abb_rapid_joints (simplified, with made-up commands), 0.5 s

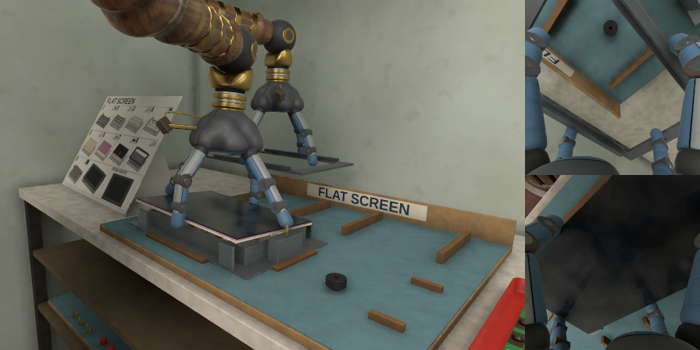R joints -12 11 -22 77 7 -90 23, 524 32 839, -8 1 -100, 98 19 -8, 173, tips 0 -98 180, 140 0 162, 0 95 180, -140 1 163. L joints -2 38 -9 45 5 -82 13, 792 170 907, 0 0 -100, -100 -8 0, 195, tips 0 107 179, 116 0 177, 0 -107 179, -116 0 177. Torso joints 638. Camera 145 -500 1026, 66 73 -18, 75 -67 2
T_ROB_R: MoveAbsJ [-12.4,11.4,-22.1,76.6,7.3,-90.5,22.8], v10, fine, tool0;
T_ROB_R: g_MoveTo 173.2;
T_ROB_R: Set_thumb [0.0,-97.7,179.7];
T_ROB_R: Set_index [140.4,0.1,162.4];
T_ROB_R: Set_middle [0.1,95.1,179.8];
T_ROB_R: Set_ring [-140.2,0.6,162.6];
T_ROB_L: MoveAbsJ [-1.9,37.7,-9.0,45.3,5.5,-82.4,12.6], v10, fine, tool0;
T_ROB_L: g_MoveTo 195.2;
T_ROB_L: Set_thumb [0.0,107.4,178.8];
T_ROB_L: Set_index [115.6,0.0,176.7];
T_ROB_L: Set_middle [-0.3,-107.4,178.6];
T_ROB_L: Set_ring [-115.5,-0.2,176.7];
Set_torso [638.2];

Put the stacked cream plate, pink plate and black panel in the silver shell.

T_ROB_R: MoveAbsJ [-12.2,11.8,-22.0,75.9,7.3,-90.1,22.3], v20, fine, tool0;
T_ROB_R: g_MoveTo 158.4;
T_ROB_R: Set_thumb [0.0,-67.4,181.2];
T_ROB_R: Set_index [133.3,0.3,167.7];
T_ROB_R: Set_middle [1.3,51.5,178.8];
T_ROB_R: Set_ring [-132.9,0.2,168.1];
T_ROB_L: MoveAbsJ [-1.9,37.7,-9.0,45.4,5.5,-82.5,12.7], v10, fine, tool0;
T_ROB_L: g_MoveTo 180.8;
T_ROB_L: Set_thumb [0.0,75.5,184.3];
T_ROB_L: Set_index [116.2,0.0,176.6];
T_ROB_L: Set_middle [-0.3,-60.1,184.7];
T_ROB_L: Set_ring [-116.3,-0.2,176.6];
